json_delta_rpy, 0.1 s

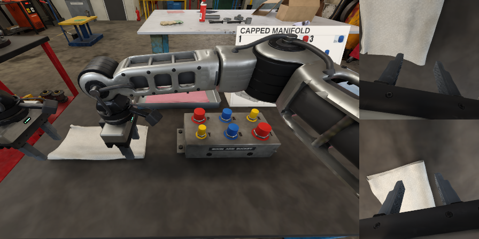R 349 133 52, 2 0 -100, -100 0 -2, 55. L 346 370 52, 2 0 -100, -100 1 -2, 55. Base. Head 0 45. Camera 122 0 383, 71 0 -71, 0 -100 0

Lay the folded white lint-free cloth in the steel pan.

{"right": {"position": {"x": -2.1, "y": -0.3, "z": -9.1}, "rotation": {"roll": 0.0, "pitch": -0.8, "yaw": 0.4}}, "left": {"position": {"x": -2.6, "y": 0.3, "z": -9.2}, "rotation": {"roll": 0.0, "pitch": -0.8, "yaw": 0.4}}}
